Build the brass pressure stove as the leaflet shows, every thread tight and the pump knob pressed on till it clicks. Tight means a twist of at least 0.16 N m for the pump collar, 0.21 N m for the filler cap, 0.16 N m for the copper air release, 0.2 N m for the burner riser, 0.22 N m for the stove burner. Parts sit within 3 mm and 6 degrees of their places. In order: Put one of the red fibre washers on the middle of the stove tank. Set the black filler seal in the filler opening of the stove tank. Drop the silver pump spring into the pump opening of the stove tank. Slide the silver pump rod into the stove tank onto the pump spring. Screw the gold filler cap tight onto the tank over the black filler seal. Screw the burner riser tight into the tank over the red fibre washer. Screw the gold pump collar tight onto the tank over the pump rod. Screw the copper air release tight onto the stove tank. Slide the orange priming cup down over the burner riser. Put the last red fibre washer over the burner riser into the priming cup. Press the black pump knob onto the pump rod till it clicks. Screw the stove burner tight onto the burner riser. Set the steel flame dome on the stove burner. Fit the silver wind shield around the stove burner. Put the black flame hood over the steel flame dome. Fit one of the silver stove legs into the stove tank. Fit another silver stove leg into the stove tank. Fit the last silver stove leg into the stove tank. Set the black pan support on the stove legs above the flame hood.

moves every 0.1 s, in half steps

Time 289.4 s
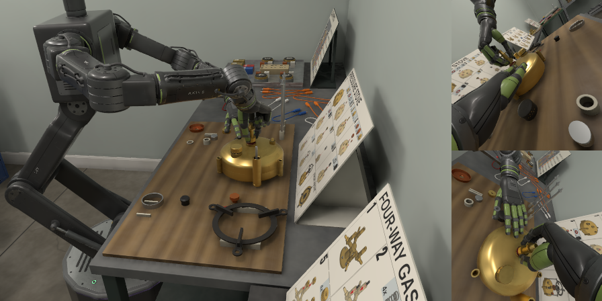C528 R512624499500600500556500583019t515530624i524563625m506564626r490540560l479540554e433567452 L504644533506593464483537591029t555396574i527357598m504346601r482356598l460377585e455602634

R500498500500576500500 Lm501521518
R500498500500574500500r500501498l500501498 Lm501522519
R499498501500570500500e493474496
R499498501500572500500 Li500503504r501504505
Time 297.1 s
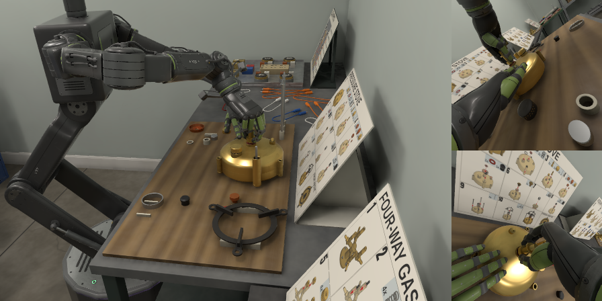C528 R513624501501600500570500429019t515529624i523563625m506564625r490542556l478542551e444559462 L504645533506593464483537591030t555396574i527356597m504346601r483355598l460377585e455602634

R500496500499612501500e566506580
R499498499499610501500 Lr500502501
R497498500499610501500e549496581
R497498500499610501500e543480584 Li500502502r500502502
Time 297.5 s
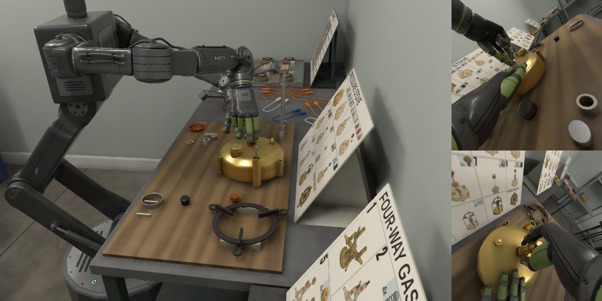C528 R514624501500600500506500400019t515529624i523563625m506564625r490542556l478542551e456560478 L504645533506593464483537591030t555396574i527356597m504346601r482355597l460377585e455603634

R497498500499610501500e536476586 Lr500503503
R499498499500610500500e533496580
R499496499500610500500
R497496500500590500500e517530556 Lr500503504
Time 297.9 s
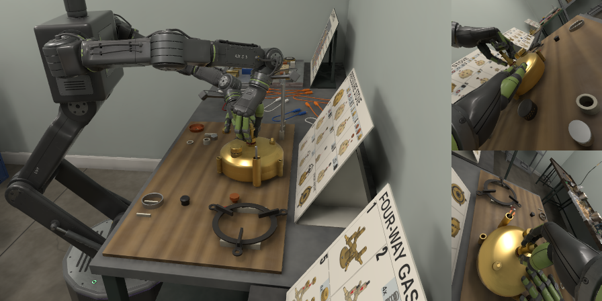C528 R514624500499600499431499428019t515529624i523563625m506564625r490542556l478542551e463560495 L504644533506593464483537591030t555396574i527357597m504346601r482356598l460377585e455602634

R497498500500546500500
Rt501522492m499491496r499501500 Lm501529523r500503503
R497496500500500500500 Lr500501502
hold
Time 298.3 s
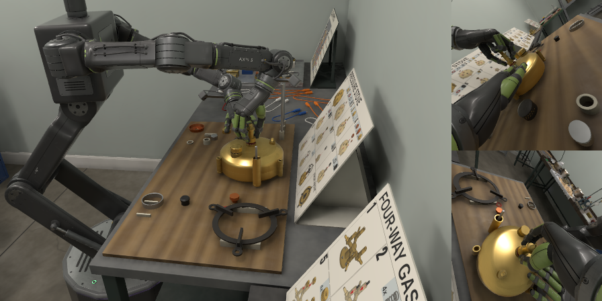C528 R514624500499600500412499453019t515529624i523563625m506564625r490543556l478542551e464561499 L504645533507593464483537591030t555396574i527357597m505346601r482356598l460377585e455602634

hold
R499498501500492500500t500512496i499494498m500495498 Lr500504504
R500498500500480500500t500501500i500499500m500499500 Li499502502r501505505
R500498500501446499500t500498500i500502500m500502500 Lr500504503
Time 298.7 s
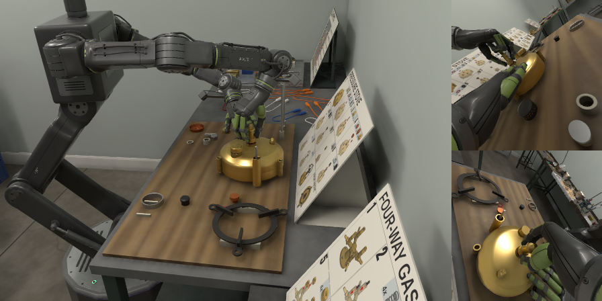C528 R514624500499600499415498448021t515528624i523564625m506564625r490543556l478542551e464561498 L504644533507593464483537591030t555396574i527357597m504346601r482356598l460377585e455602634

R500498500501410499500t500496500i500504500m500504500 Lr500501500
R501498499500394500500t499495500i500506500m500506500r500499502l500499501e475454443
R501500499500392500500t499495500m500505500r500498503l500498504 Lr501502502
R500500500500392500500t500497500r501497505l501498506e467460438 Li500501502
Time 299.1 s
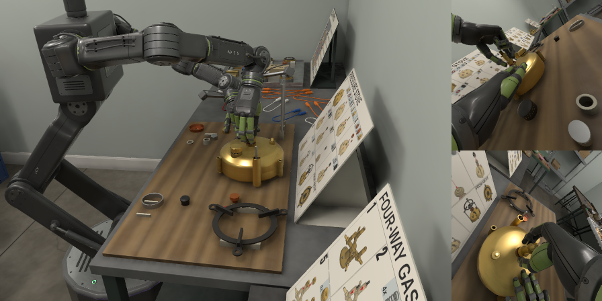C528 R514624500500600499471499404032t515523624i524570625m506570625r490542558l478541552e459552487 L504644533506593464483537591030t555396574i526357597m504346601r482356597l460377585e455602634

R499500499500392500500t500499500m501501500r500499506l501500504
R497498500500392500500l501500502e455472430 Lm501529523
R499498501500392500500r500501503l500500502 Li500501500r500502503
R499498501500392500500r500500502e440506417 Li500501501
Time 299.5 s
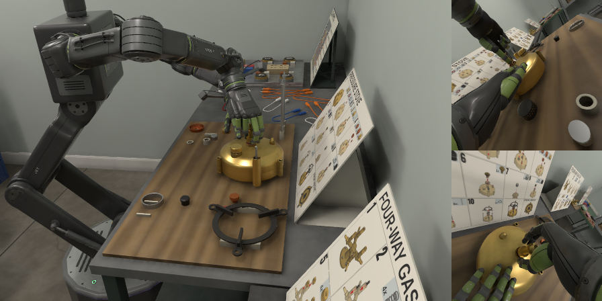C528 R514624500500600499549499413034t515522624i524571626m507571625r490541564l478540557e450546472 L504644534506593464483537591030t555396574i527356597m504346601r482356598l460377585e455602634

R500500500501392501500r500500502
R499500499503392500500l500500501 Li500502502m501530523r500501502
R500498500501396499500e434508439
R500498500501408499500 Lr500501501
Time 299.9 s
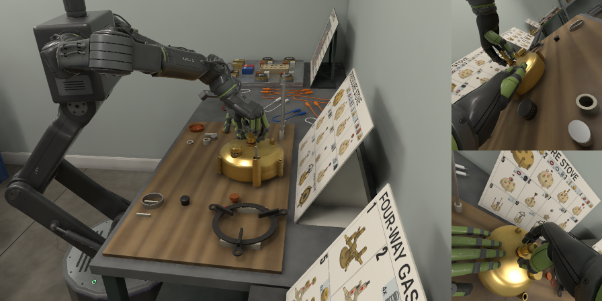C528 R513624500500600500597500475034t515522624i524571626m507571625r490541566l478540559e436549456 L504645533507593464483537591030t555396574i527357597m504346601r482355598l460377585e455602634

R500498500500420500500l501499501 Lr501504504
R501500499501428501500 Lr500501501
R501498499503434500500
R501498499501438499500 Lr500500499
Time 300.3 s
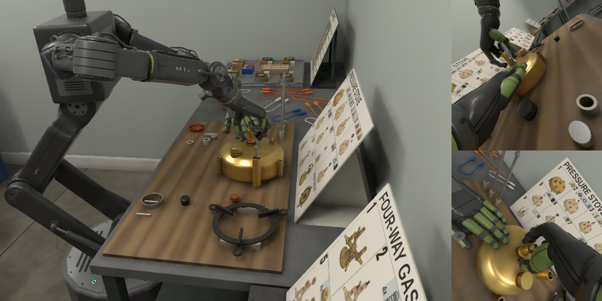C528 R512624500500600500597500524034t515522624i524571626m507571625r490541566l479539559e431551451 L504644533507593464483537591029t555396574i527357597m504347602r482356599l460377585e455602634

R503498500500440500500e497538492 Lr500500499
R503498500500436500500e504554496 Lm501529522r500500499
R500500500500430500500e510562501 Lr500500498
R499500501501426499500e521562513 Lr500500498e506490487
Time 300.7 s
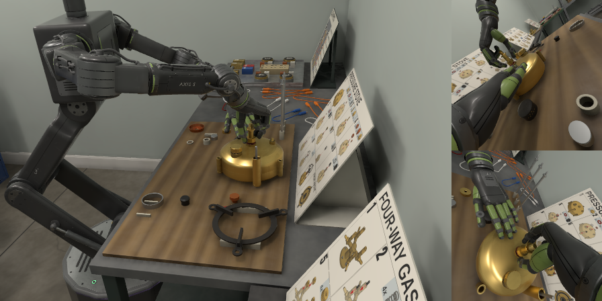C528 R513624499500600500571500570034t515522624i524571626m507571625r490541566l479539560e431561451 L504644533507593464483537591029t555396574i527357597m504347602r482356599l460377585e455602634

R499500501500418500500 Lr500500498
R500500503499406499500 Lm501528522r500500497
R502496504501418499500 Lr500499496
R500498503500456500500 Lr500501498
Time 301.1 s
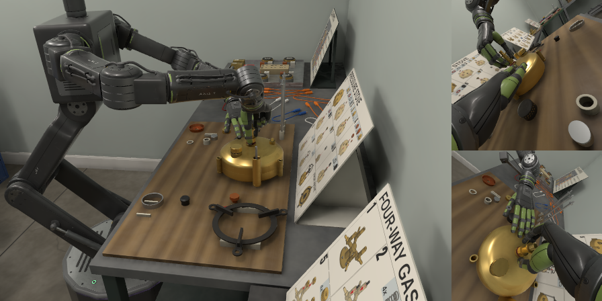C528 R513624499500600501523499597034t515522624i524571626m507571625r490541566l479539560e441569459 L504644533507593464483537591029t555396574i527357597m504346601r482355597l460377585e455602634

R499498501500486500500 Lr500500499
Li500501502m500529523r500499500
hold
R500500500t500510500i500489500m500489500 Lr500500502
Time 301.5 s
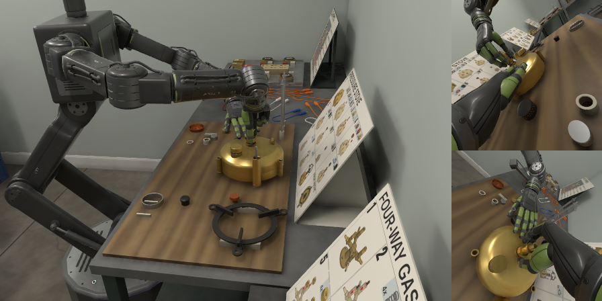C528 R513624499500600502511498599034t515522624i524571626m507571625r490541566l479539560e442569460 L504645533506593464483537591030t555396574i527356597m504346601r482355595l460377585e455602634

Rt500512500i500488500m500488500 Li501500500r500501503
Rt500511500i500494500m500493500 Lr500501502
Rt500503499i499497499m500498499 Lr500501501
Rt501512496i499493497m499495497r500500498l500500498 Lm501530523
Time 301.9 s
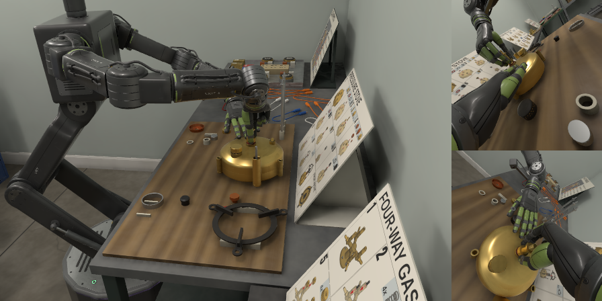C528 R513624499500600502511498599022t515528625i524564626m507564626r490541566l479539559e442569460 L504645534506593464483537591030t555396574i527356596m504346601r482355597l460377585e455602634

R500500500t502520493i498488496m499490495r500500497 Li499500500
R500500500497520500500t502523492i498487496m499489495l501500497
R500498500497562500500i498486495m500489495r500500497
R500498500500588500500i498486496m500489496r500500497l501501498e439478448
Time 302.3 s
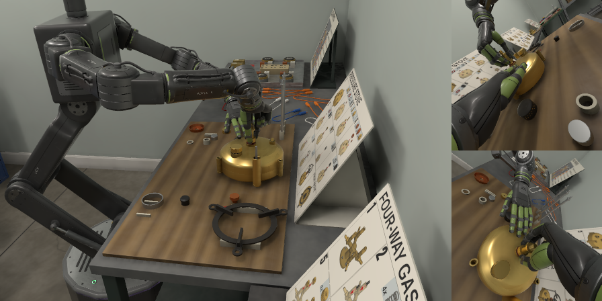C528 R513624499500600500531500595019t514529624i524563626m506563625r490541563l479539556e438568456 L504645534506593464483537591030t555396574i527355596m504346601r482355597l460377585e455602634

R499498499501586499500t503522492l501501498
R499498499500578500500r500500497l500500498 Li500502502r500501501
R499500501500574500500l500500498 Li500500499
R499500501500570500500 Li501500500
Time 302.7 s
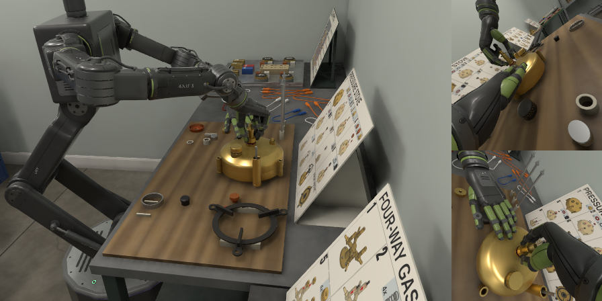C528 R512624499500600500583499555019t514529624i525563626m507563625r490540559l479540553e430563450 L504645533506593464483537591030t555396574i527356596m504346601r482355597l460377585e455602634

R499498501500570500500t504522492r500501497l500501498e494472498 Li500501501
R500498503500570500500 Lr500501502
R500500503500574500500
R501498501500578500500r500501499l500501499e527494518
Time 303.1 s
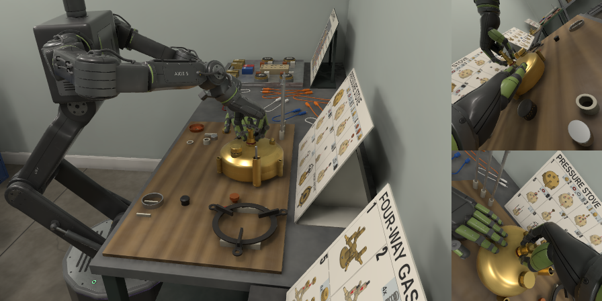C528 R512624500501600501600499506019t514529624i525562626m507563625r490541557l478541552e430559450 L504645533506593464483537591030t555396574i527356596m504346601r482355597l460377585e455602634

R501498501500584500500
R501500501499596501500t505523492r499501499
R501500501499606501500e569492558
R501498501499612501500 Li500501501r500501501
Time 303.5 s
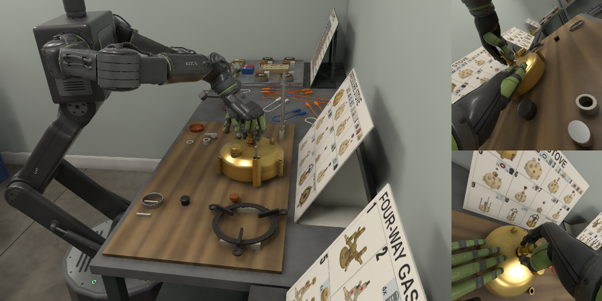C528 R513624500501600500579499438019t514528624i525562626m507562625r490542556l478542551e440558458 L504645533507593464483537591030t555396574i527356596m504346601r482355597l460377585e455602634

R501498501499612501500
R501498501499612501500e565512577 Lr501501500
R501498501499612501500 Lr501500499
R501500501499612501500e552504583 Li500501502r501502500
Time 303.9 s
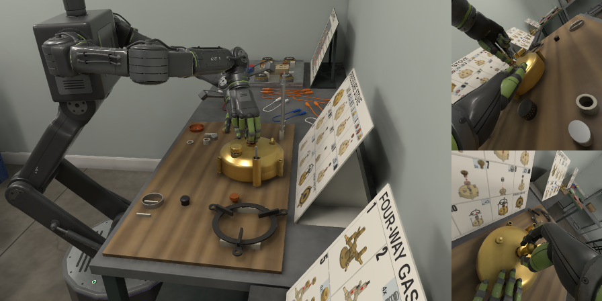C528 R514624500501600499508499400019t513528624i525561626m507562625r490542556l478542551e453561474 L504645533506593464483537591030t555396574i527356596m504346601r483355597l460377585e455601634

R499500501500612503500e543484584 Lr500502501
R500498500501610501500t507524492i497489496r500501500e540476587
R503498500500612500500e535496584
R501498501500612500500 Li500502502
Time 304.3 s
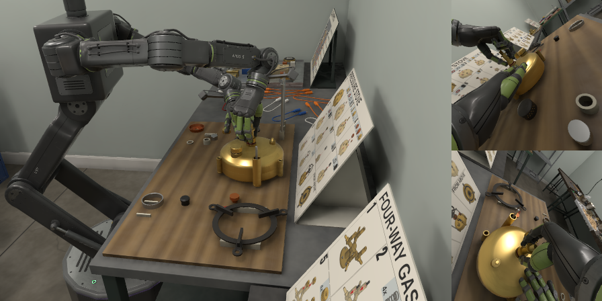C528 R514624500500600498433498426019t514528624i524562626m506562625r490543556l478542551e462558491 L504645534506593464483537591030t555396574i527356597m504346601r483356597l460377585e455602634

R501498501501594499500 Lr500501502
R501498501503552500500e511516536 Li500501501e506492490
R501498501503516500500 Lr499502503
hold
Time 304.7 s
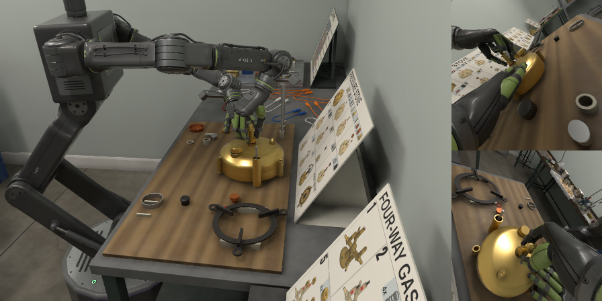C528 R514624500499600499412499452019t515529624i524563626m506563625r490543556l478542551e464562499 L504645534506593464483537591030t555396574i527356597m504346601r482356597l460377585e455602634

hold
R500500500500500500500 Li500501501
hold
hold
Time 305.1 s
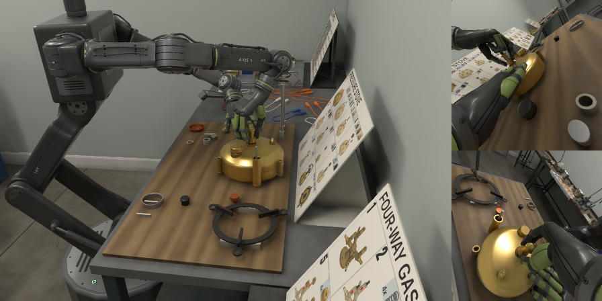C528 R514624500499600498412498452019t515529624i524563626m506562625r490543556l478542551e464562499 L504645534506593464483537591030t555396574i527356596m504346601r482356597l460377585e455602634

hold
R501500499503494500500t504517495i498491497m499493497 Li500502501r500502503
R503500497503482500500t501505499i499497499m500498499 Lm502529523
R503500497503448500500t500499500i500501500m500501500 Lr500501502
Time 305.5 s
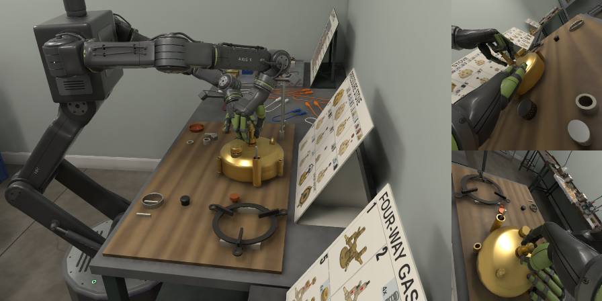C528 R514624500499600498418498443021t515528624i524564626m506563625r490543556l478542551e464562498 L504645534506593464483537591030t555396574i527357596m504346601r482355598l460377585e455602634

R501500499503412500500t500497500i500503500m501503500 Li500502502
R501500499503394500500t501495500i500506500m501506500e478456440 Lr500501501
R500498500501392501500t501493500i500508500m500507500r500500503l500500503 Li500501502r500502502
R499498501501390501500t500497500i500505499r500499504l500499503e468458440
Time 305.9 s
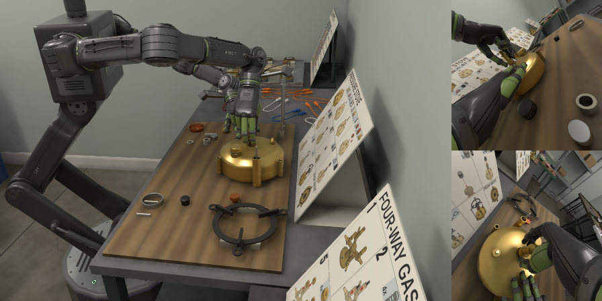C528 R515624500500600499471499404032t515523624i524569626m507569626r490543557l478542552e459553486 L504645534506593464483537591030t555396574i527357596m505346601r483355597l460377585e455602634

R497498503501390501500m500502499r500498507l501498506 Li499502503r499501501
R496498502500392500500l501499503 Li499502502r499501502
R499500501500394500500m500499500r500500503l500500503e449482428 Li499501502
R500500500500394500500r500500502l500500502 Lr500501501
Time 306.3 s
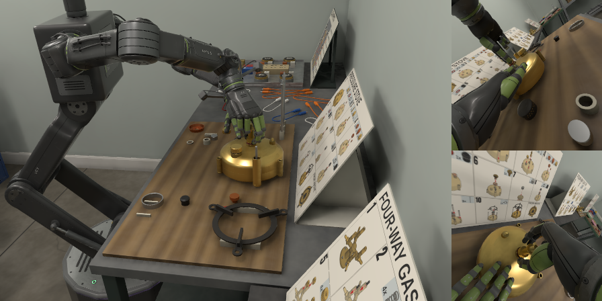C528 R514624500500600499558499419034t515522624i524571625m506571625r490541564l478540557e450547471 L504645534506593464483537591030t555396574i527356597m504346601r482355597l460377585e455602634

R499500501501392501500r500500502 Lr500503503
R499500501501392501500e430522422 Li500500501
R499498499501394499500r500499501l501499501 Lr500501501
R500498497501408499500 Li500502502r500501501
